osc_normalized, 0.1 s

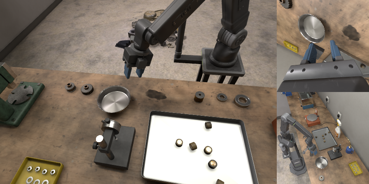R 263 -402 154, 18 -28 -94, -52 79 -33, 42. Camera 720 -260 628, -60 -17 -78, -18 98 -8

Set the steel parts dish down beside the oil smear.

done
